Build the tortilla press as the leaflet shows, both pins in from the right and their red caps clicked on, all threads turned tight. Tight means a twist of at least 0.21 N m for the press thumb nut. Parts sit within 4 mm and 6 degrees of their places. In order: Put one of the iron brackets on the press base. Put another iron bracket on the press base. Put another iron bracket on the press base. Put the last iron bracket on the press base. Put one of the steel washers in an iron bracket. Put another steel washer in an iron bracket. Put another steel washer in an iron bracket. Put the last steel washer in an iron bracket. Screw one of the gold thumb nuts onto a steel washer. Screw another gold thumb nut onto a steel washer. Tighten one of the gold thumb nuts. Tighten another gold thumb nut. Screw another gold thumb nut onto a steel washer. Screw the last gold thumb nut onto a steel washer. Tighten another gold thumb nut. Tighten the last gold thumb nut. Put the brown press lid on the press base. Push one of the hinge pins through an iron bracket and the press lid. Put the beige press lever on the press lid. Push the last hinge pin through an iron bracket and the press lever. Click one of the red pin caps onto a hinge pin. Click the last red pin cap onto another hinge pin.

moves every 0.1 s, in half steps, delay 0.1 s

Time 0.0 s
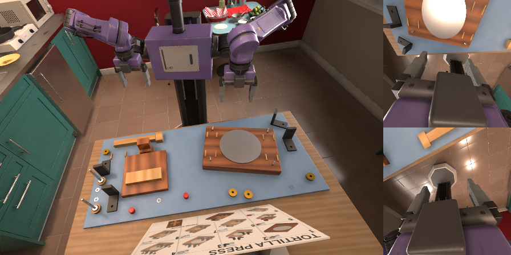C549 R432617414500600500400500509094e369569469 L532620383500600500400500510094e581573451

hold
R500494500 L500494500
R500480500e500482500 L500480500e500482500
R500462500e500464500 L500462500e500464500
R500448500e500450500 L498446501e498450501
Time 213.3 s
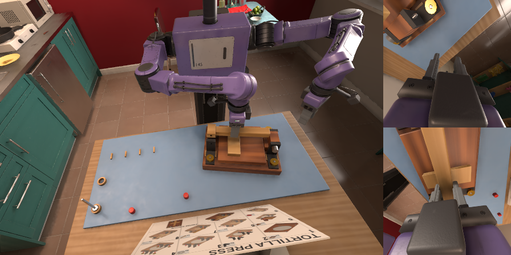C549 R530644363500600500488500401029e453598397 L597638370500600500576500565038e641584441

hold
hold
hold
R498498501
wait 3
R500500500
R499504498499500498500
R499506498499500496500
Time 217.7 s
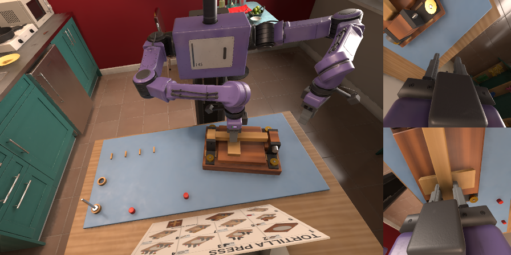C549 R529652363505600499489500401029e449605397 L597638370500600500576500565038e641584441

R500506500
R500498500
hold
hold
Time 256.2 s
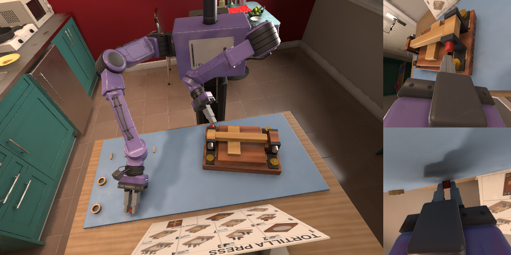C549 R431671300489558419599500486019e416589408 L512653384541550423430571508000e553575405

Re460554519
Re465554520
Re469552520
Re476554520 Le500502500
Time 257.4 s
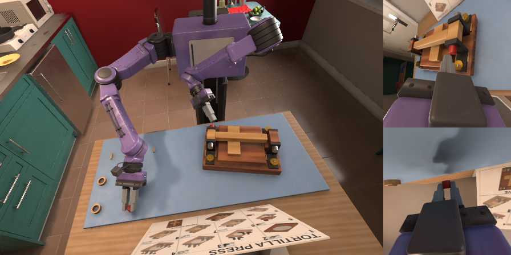C549 R433661301491554416600509495019e400607419 L513646383542554427429569510000e562571404

R596402549488456547500 L589474419546474519500e651538474
R609420557487456546500 L595490412543476518500e636548486
R617434564489458543500 L595498412542476514500e614550495
R622444571490458540500 L593500413539478513500e592550501
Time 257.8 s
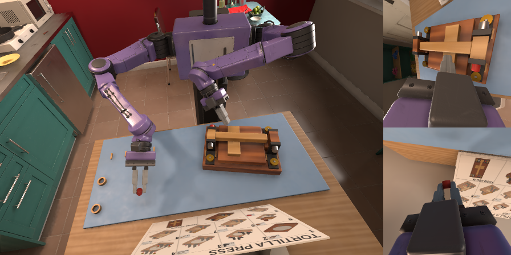C549 R448645309499547412592535517019e397602422 L527641371544574450420558516000e583577401

R625456574490460540500 L593504413539478513500e570548503
R627464574490462540500 L594510415538478515500e550546502
R630472572490462540500 L594516415540478515500e530540501
R629478575489462538500 L593522419541478517500e511538496
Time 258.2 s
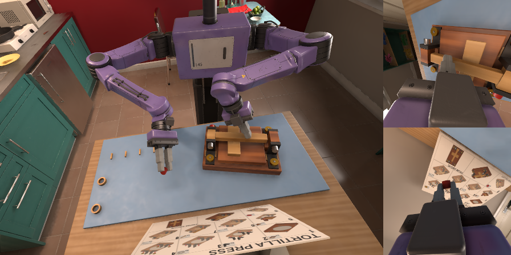C549 R471636323511542410572559536019e399596421 L544642354542588478413546517000e597586401

R630482577491462538500 L591530424542476516500e490538491
R628486577491462538500 L578536442540478515500e475540486
R629488575491462538500 L555542470535480512500
R630494577489462538500 L531538497525486510500
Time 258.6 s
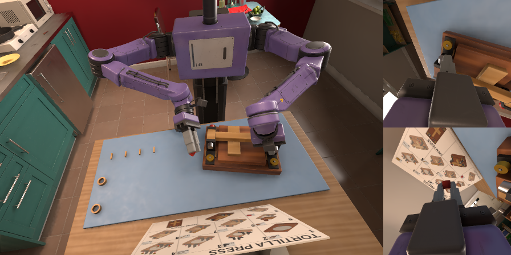C549 R495632337522540411545577546019e407589414 L561647340533594510406532514000e597593399

R631498578489464538500 L512522515513492506500
R629502579489464538500 L503506518504498500500
R628504577491462538500
R627510575491462538500
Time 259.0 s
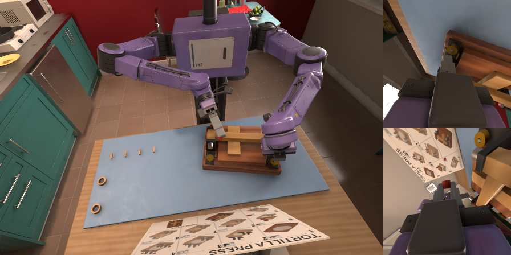C549 R523632353534541415508588546019e428578405 L566652341528593523404526512000e596596399

R627516575490460540500
R628524577490460540500
R628528577489458543500e618486495 L501500502
R624540572489456545500
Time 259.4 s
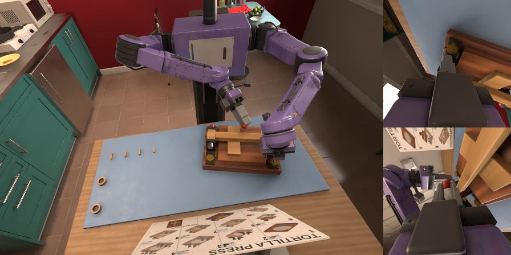C549 R547635367543546422474589538019e451573403 L565652341528593523404526512000e596596399

R618554568488454547500e613512504
R601568556488454547500e596520506
R569574536489456543500e570526503
R537562514491466531500
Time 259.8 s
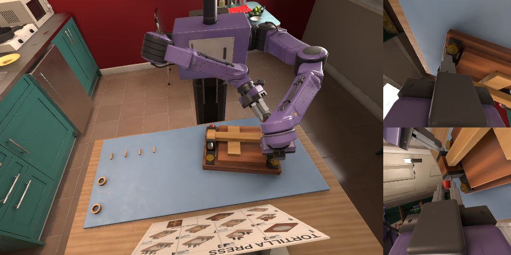C549 R568646378549555432439577518019e470576404 L566652341528593523404526512000e596596399

R512534493496482517500
R499512487
hold
hold
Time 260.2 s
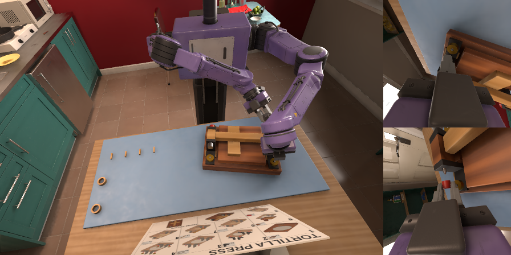C549 R571652378550558436430570509019e471577404 L565652341528593523404526512000e596596399

hold
hold
R499498496
R500498494
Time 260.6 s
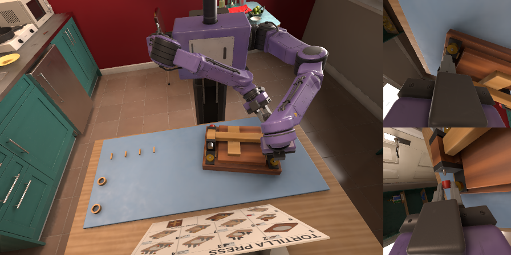C549 R571652378550558436430571509019e471577404 L566652341528593523404526512000e596596399

R499498492
R499498492
R499498492
R499498492
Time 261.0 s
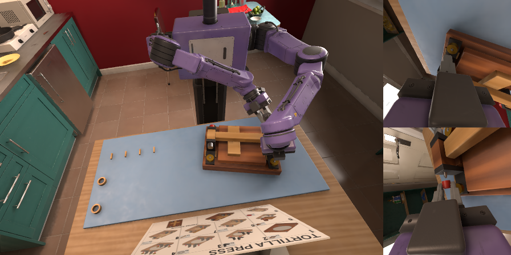C549 R571652376550558436430571509019e471578403 L566652341528593523404526512000e596596399

R499498492
R498500490
R498500488
R498500490
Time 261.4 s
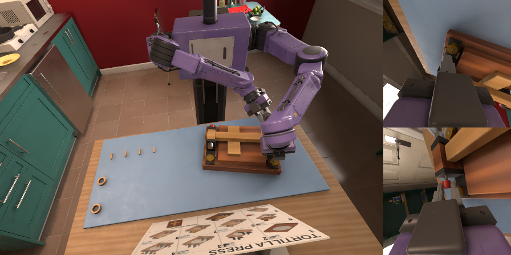C549 R570652374550558436430571509019e470578403 L566652341528593523404526512000e596596399

R499498492
R499498492
hold
R501500497
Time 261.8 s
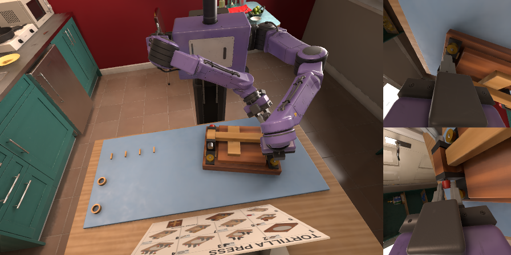C549 R570652372550558436430571509019e470578403 L565652341528593523404526512000e596596399

hold
hold
hold
R500498500500500500510
R500498500500500500508
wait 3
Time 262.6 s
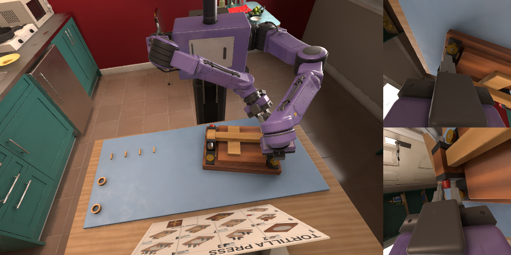C549 R570652372550558436430570509019e470578403 L565652341528593523404526512000e596596399

hold
hold
R499500503
R501500508
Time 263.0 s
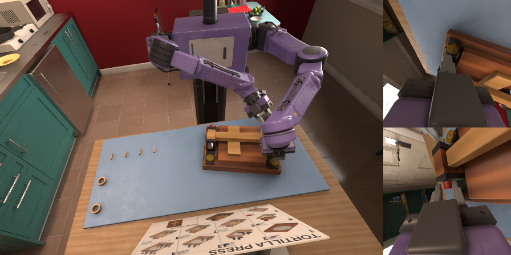C549 R570652372550558436430571509027e470578403 L565652341528593523404526512000e596596399

R503502525
R507502534
R504502528
hold
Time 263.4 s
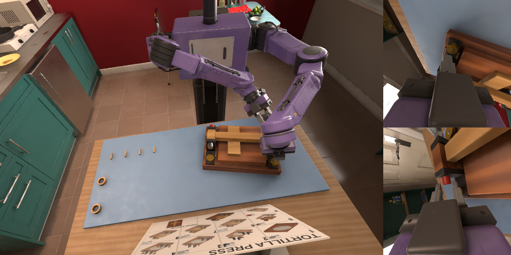C549 R571652376550558436430571509027e471578404 L565652341528593523404526512000e596596399

hold
R500500500500500500473
hold
hold
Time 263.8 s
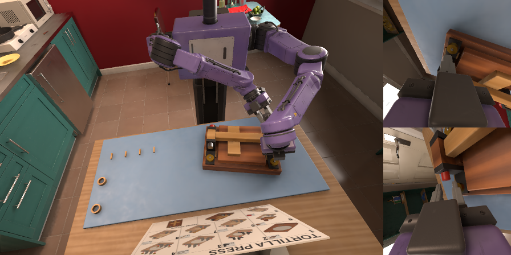C549 R571652376550558436430571509000e472578404 L565652341528593523404526512000e596596399

hold
hold
R499498498
R497498493
R498498490 L500498504
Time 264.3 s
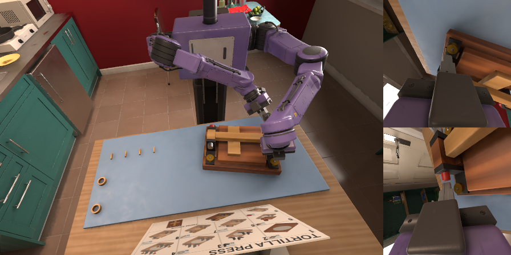C549 R571652376550558436430571509000e471578404 L565652341528593523404526512000e596596399

R499500492 L500500506
R499500492 L502500510
R498498490 L501500513
R497498486 L501500515
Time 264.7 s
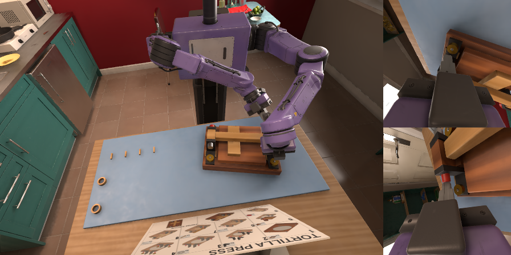C549 R571653375551559437430570509000e471578403 L566652341528593522404526512000e596596399

R496496484 L500500517
R495496482 L502502521
R495496481 L500502523
R494496479
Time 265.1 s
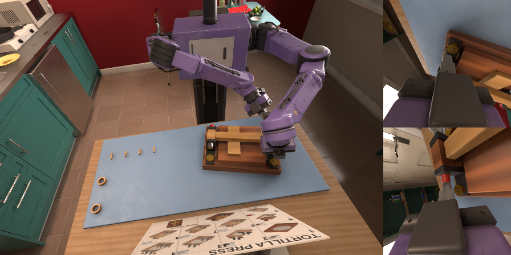C549 R571653375551559438429570509000e470578403 L566652341528594520404526511000e598595400

R495496481
hold
hold
R496496491 L499504513
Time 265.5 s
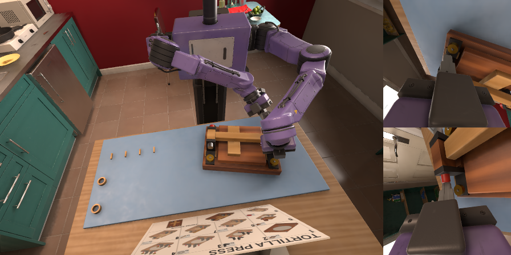C549 R571653375552559438429570509000e470578403 L566651341528594520404526511000e599595400

R496496500 L500504504
R499496509 L498504494
R500498517 L497502486
R502500516 L499500485
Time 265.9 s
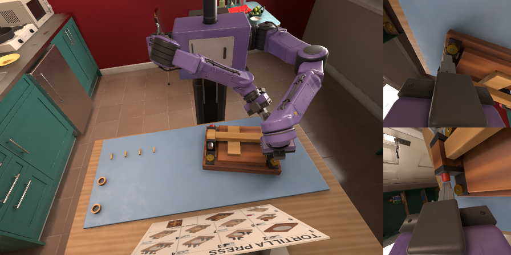C549 R571652377550558436430571509000e471578404 L565652340528593522404526512000e595596399

L499500492
hold
hold
hold
R501476502 L500476500500500500540
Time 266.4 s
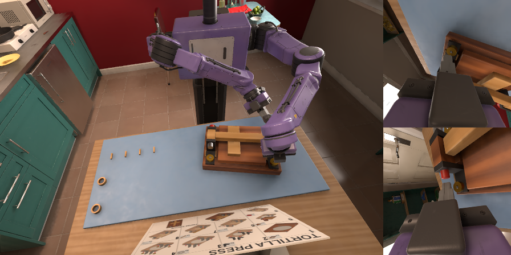C549 R571652378550558436430571509000e472577404 L565652339528593523404526512000e593596398

R501452502 L497452497500500500540e494480502
R499430503 L490426491500500500540e478468500
R496422506500500500540 L482418487500500500533e464458501
R484418519500500500540 L480424486e455452500
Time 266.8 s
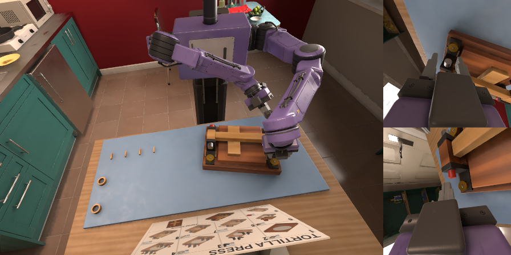C549 R571645378550558436430570509000e470573405 L565645338528593523404526512046e592592398

R472424534500500500540 L483442489e460458502
R468442540500500500533 L489466494
R473462536 L497484497
R483480522
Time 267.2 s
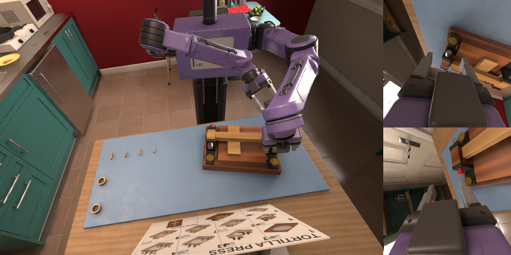C549 R566630384550558436430571509070e462563409 L561633336528593523404526512070e584585398

hold
hold
hold
hold
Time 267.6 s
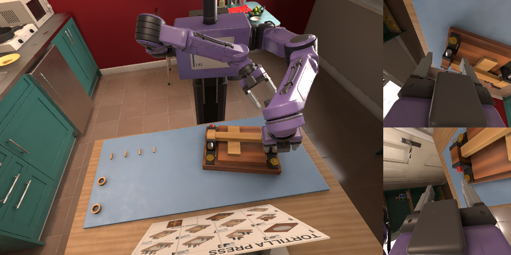C549 R565629385550558436430571509070e461562409 L562633336528593523404526512070e584585398

R501500502
hold
hold
hold
hold
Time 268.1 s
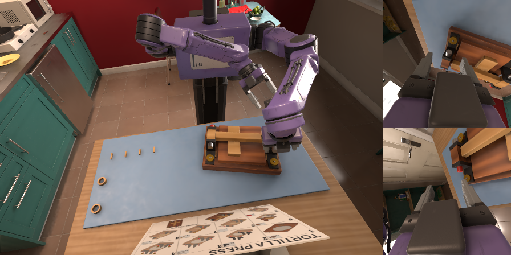C549 R565629386550558436430570509070e462562409 L562633336528593523404526512070e584585398

hold
hold
hold
hold
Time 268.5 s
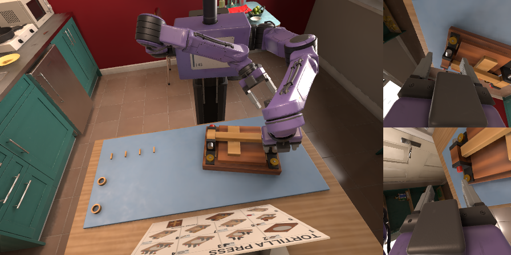C549 R565629386550558436430570509070e462562409 L562633336528593523404526512070e584585398

hold
hold
hold
hold
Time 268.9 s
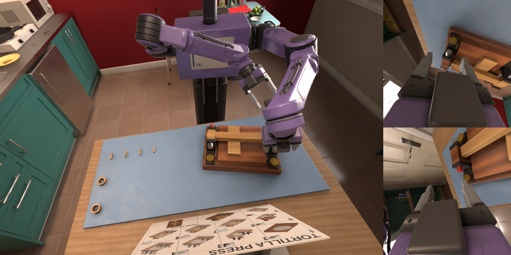C549 R565629386550558436430570509070e462562409 L562633336528593523404526512070e584585398

done
